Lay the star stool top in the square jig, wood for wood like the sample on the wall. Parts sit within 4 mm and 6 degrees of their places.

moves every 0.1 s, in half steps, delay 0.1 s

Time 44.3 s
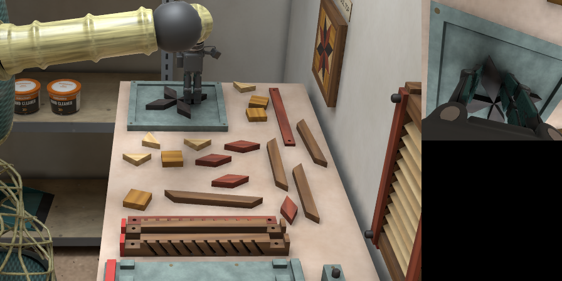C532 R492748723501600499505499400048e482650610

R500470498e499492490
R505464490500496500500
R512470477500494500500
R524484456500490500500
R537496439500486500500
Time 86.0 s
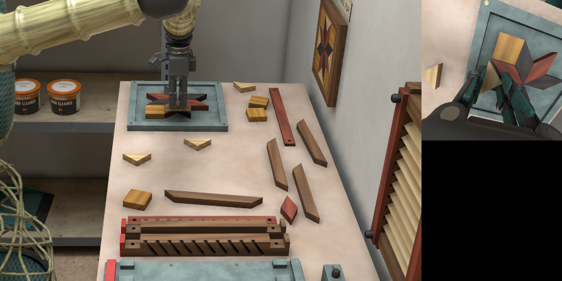C532 R482740697500600500495500600033e475623592

R500500500500500500500
hold
hold
R500508500
R500518500
R500522500
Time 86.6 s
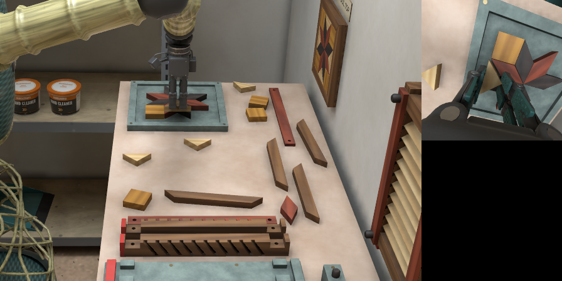C532 R482741697500600500495500600033e475624593

R500518502
R498514504
R498510504
R498506504
hold
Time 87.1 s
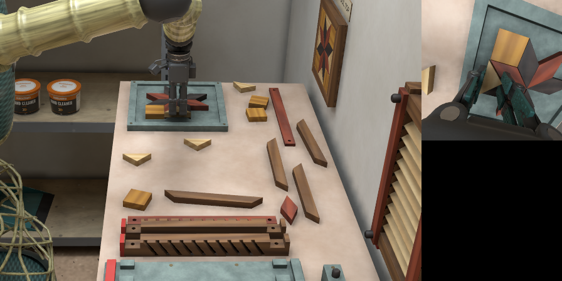C532 R482745698500600500495500600033e476626595

R500500502
R500500502498502500518
hold
R500500500500500500500
hold
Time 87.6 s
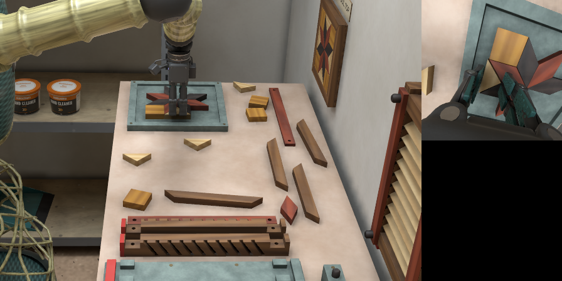C532 R482746698500600499496501600051e476626595

hold
hold
hold
R510486501500500500515
R526472504500498500500
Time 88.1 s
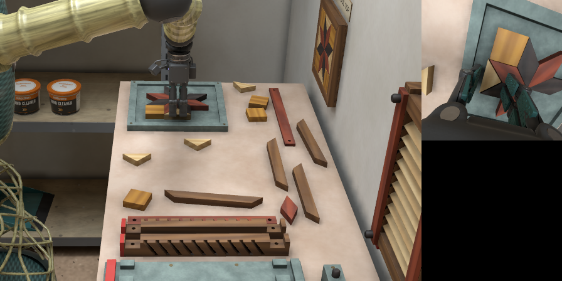C532 R482746698500600499496501600051e476626595

R547476506
R565488509500498500500
R581496513500496500500
R592500514500496500500
R592500514500496500500
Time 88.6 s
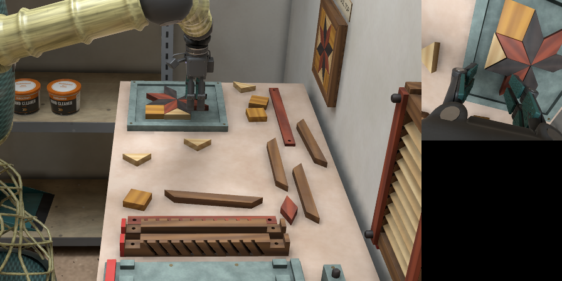C532 R500741700499600499493501600066e478630596

R594500514500496498500
R594500514
R594500514500498498500
R590504515500496498500
R585510513500496498500
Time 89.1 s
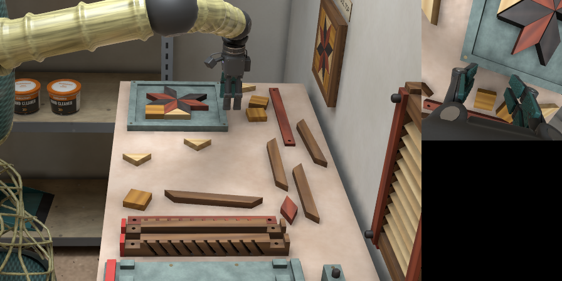C532 R525741704499600499490501599066e480639604

R569516512502496498500
R551516508
R533512505500498498500
R516508505
hold
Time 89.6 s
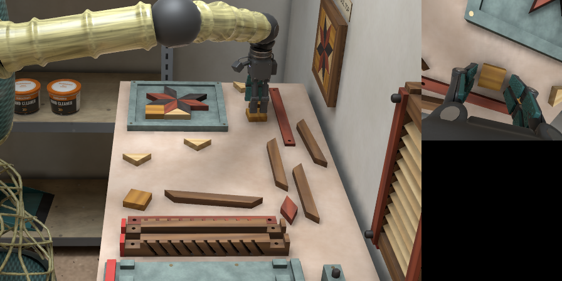C532 R540745706499600499487500599066e481647610

hold
hold
hold
R500512500
R500522500
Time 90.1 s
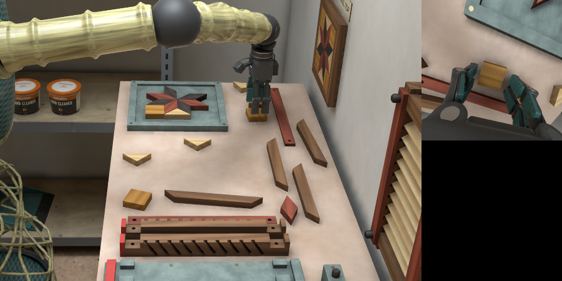C532 R541745706500600499487501599066e481647610

R498522500
R498516500
R498510500
R500506500
hold
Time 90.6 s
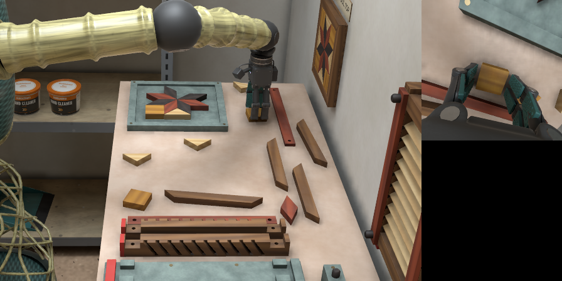C532 R540750706500600499487501599066e482650611

hold
R498498500500500500485
hold
R500500500
hold
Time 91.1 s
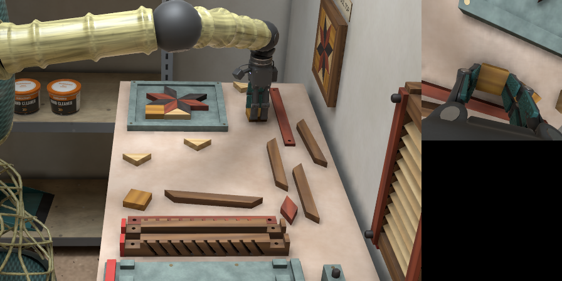C532 R540750706500600499487501599054e482650611

hold
R500500500500500500496
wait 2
R500486500
R498470500
R486454499
R470448497500502500500
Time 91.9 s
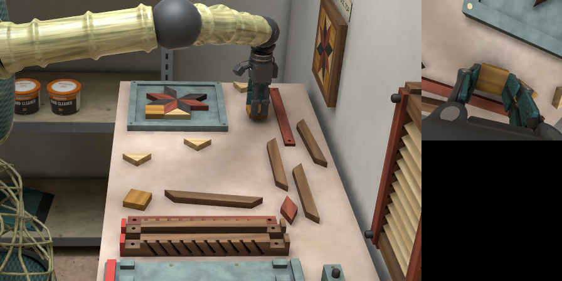C532 R539745706500600499487500599054e481646609

R447456492500504500500
R425472490500504500500
R411486487500504502500
R403494488500506502500
R401500486
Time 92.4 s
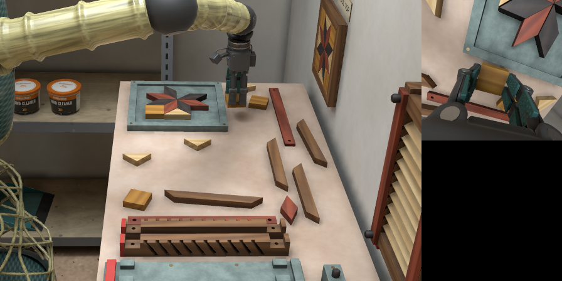C532 R519738704501600500492500600054e479634600

R407502488500504502500
R423508488500506502500
R443512491
R465512495498502502500
R482506500
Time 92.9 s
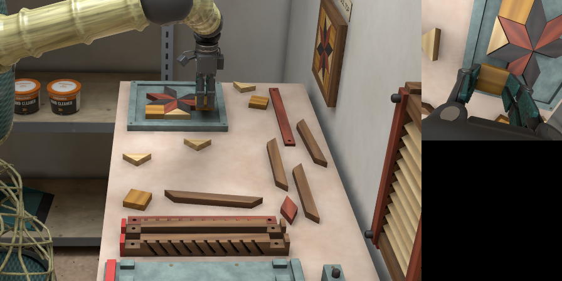C532 R501739701500600500495500600054e477628596

R492504501
hold
hold
hold
R500508502
R500518502
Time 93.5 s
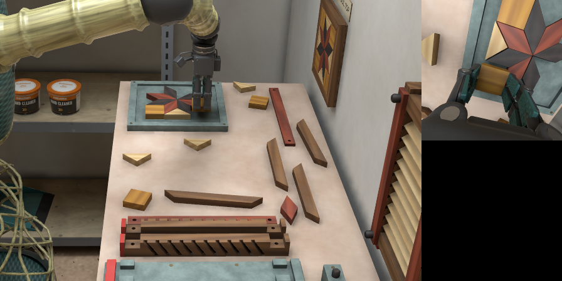C532 R499740701500600500495500600054e477629596

R498522502
R498518502
R496514502
R496510502
hold
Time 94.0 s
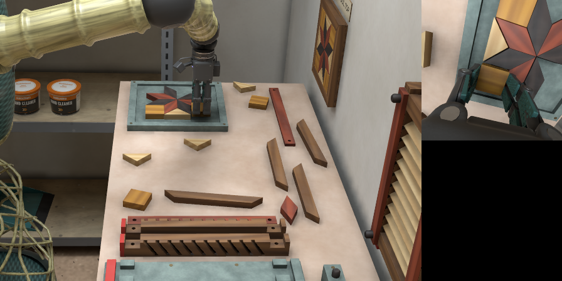C532 R499745701500600500495500600054e478631598

R498502500
hold
R500500500500500500517
hold
hold
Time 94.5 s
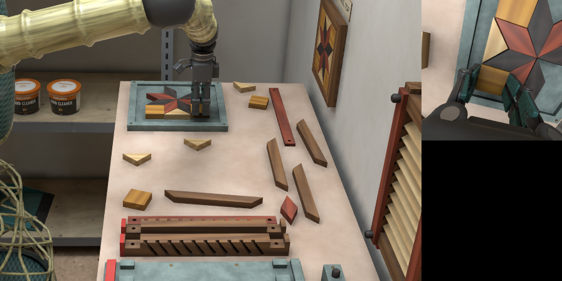C532 R499746702500600500495500600064e478631598

hold
hold
hold
R505486492500494500467
R514472479500486500500
R529474459500476500500
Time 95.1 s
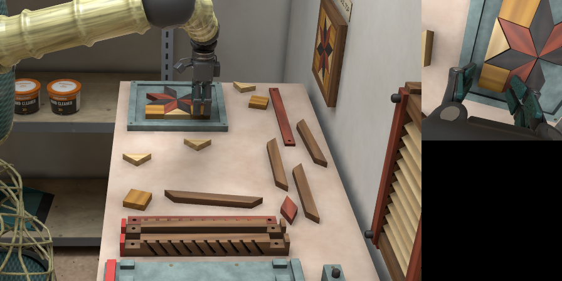C532 R500744700500600500492500600067e478631597

R540484445500468500500
R549494432500466500500
R554498423500464500500
R556500421500464500500
R556500421500464500500e494524432
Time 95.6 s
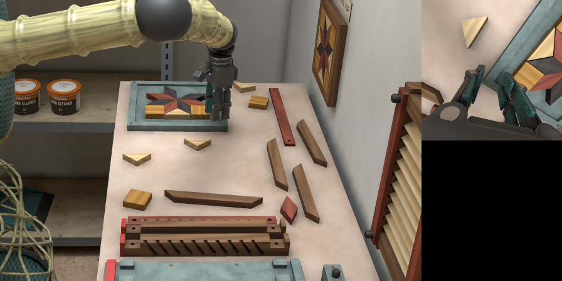C532 R514741680500600500458500591038e476633577

R556500423500464500500
R556500423500464500500
R556500421500464500500
R556500421498464498500
R556498421498464498500
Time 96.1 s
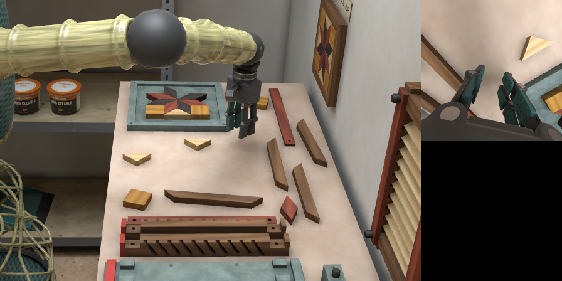C532 R529741658499600500430500571038e474639561

R556498423500464500500
R558498423500464500500
R558500421500464498500
R556502421500464498500
R554500423498464500500
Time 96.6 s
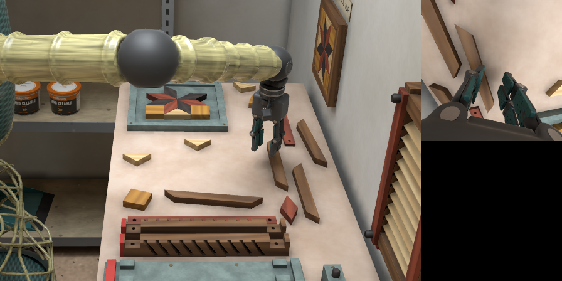C532 R545741636500600500410499543038e470644550

R556498421498464500500
R556500423500466498500
R552504425500466498500
R550506430500464498500
R542510444498466500500
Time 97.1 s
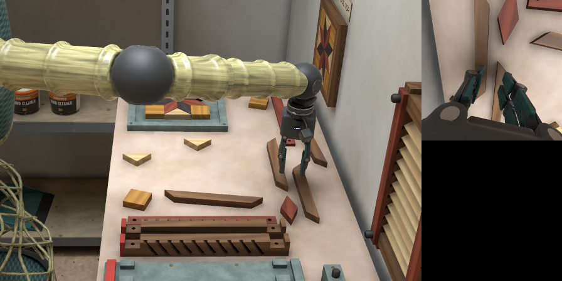C532 R560742614500600500400499510038e469649544

R531514457498472500500
R518514474500482498500
R509508487500492498500
hold
hold
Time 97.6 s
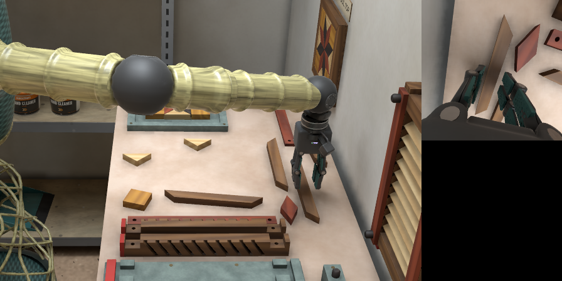C532 R565745607499600500400499495038e469652543

hold
R500498500500498500500
hold
hold
R498500502
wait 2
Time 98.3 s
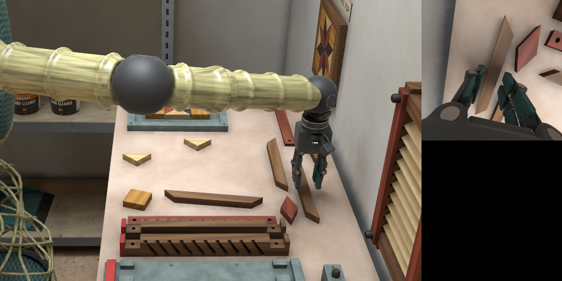C532 R564745607499600500400499494038e469652543

R498498502
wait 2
R500500502
hold
R498506502
R498516502
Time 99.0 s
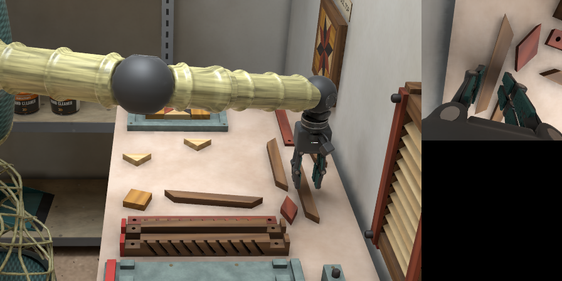C532 R564745608499600500400499494038e469653543

R498522502
R498522502
R498516502
R498508500
hold
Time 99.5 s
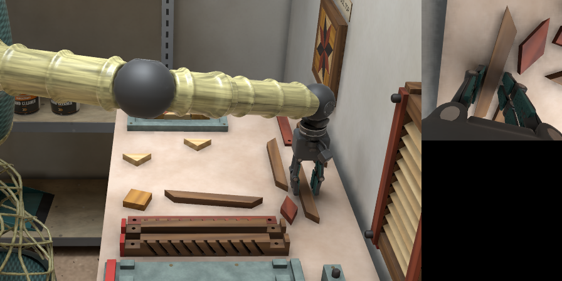C532 R564750608499600500400499494038e470655544

hold
R500498502500502500485
hold
hold
hold
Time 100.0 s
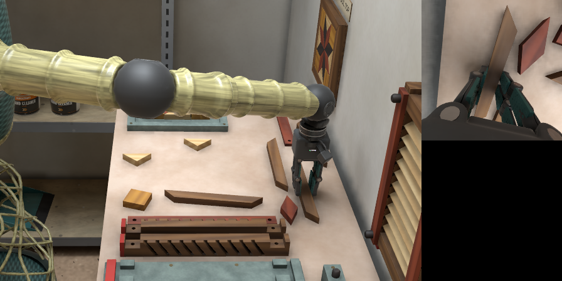C532 R564750608499600500400499495027e470655544

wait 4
R500498500
hold
R500498500
hold
hold
R500484500
R498468502
R491454511500508500500
R480448520500516500500
R463456535500524500500
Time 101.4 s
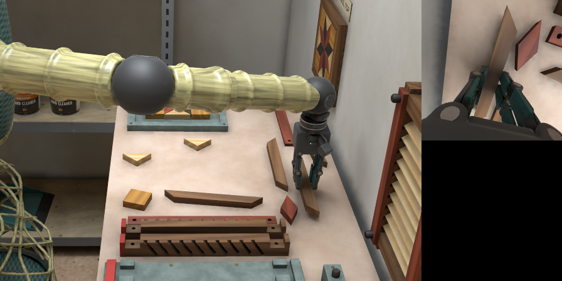C532 R563743609500600500400500499027e468650543

R448472550500532500500e494478495
R439486561500534502500
R433496568500534502500
R430500570500536500500
R429498568500536500500
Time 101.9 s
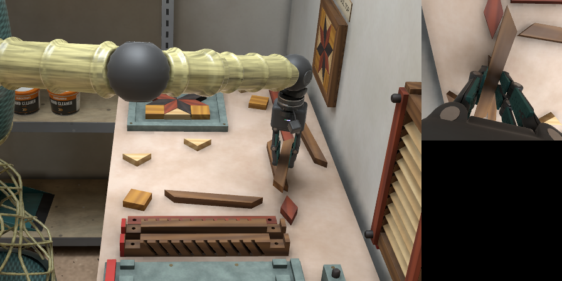C532 R548738625500600500404500529027e467643543

R429498568500536502500
R430500570500536502500
R430500570500536502500
R431498568502534502500
R431496568502534500500
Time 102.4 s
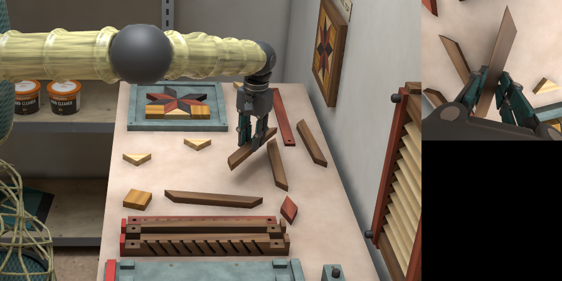C532 R530738642500600499418500558027e468638548

R431498568500536500500
R430500570500536502500
R432500570500536502500e511486541
R431498568500536500500e512488545
R431500568500536500500e510482549
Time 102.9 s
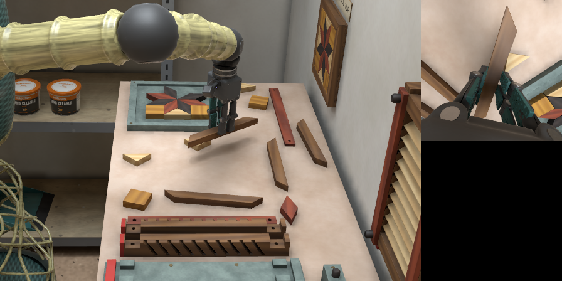C532 R509738663500600499446500584027e472632561

R429500568500534500500
R429498568500534500500
R433498566502536500500
R439500561502536502500
R450506550500532502500
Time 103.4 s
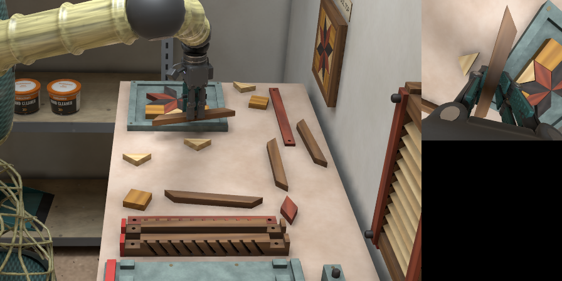C532 R490738682501600500477500597027e474626577

R461510537500526500500
R476508524500518500500
R489506511500510500500
R496504504
hold
